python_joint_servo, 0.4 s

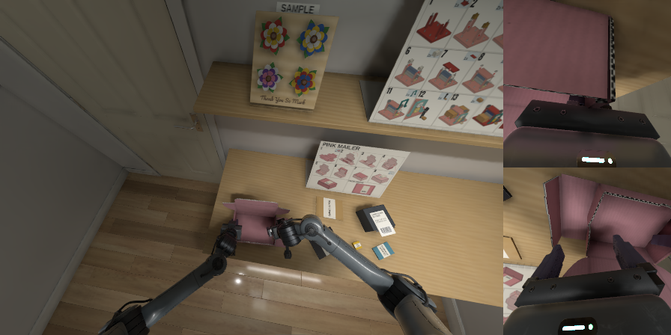R joints 9 33 -49 107 -58 -68 96, 331 -127 112, 23 3 -97, -26 96 -3, 92. L joints -5 20 -55 88 26 -43 30, 367 91 22, 56 -6 -83, 10 99 0, 13. Torso joints 733. Base. Head 0 63. Camera 223 1 946, 45 0 -89, 0 -100 0
right.servo_j([0.165, 0.571, -0.854, 1.872, -1.015, -1.181, 1.673])
right.gripper.move(0.092)
left.servo_j([-0.082, 0.348, -0.957, 1.529, 0.459, -0.758, 0.526])
left.gripper.move(0.013)
torso.move(0.733)
base.move(0.000, 0.000, 0.000)
head.move(0.001, 1.101)

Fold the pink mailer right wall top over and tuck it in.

right.servo_j([0.089, 0.591, -0.772, 1.906, -0.935, -1.144, 1.842])
left.servo_j([-0.078, 0.336, -0.972, 1.469, 0.470, -0.690, 0.534])
left.gripper.move(0.009)
torso.move(0.731)
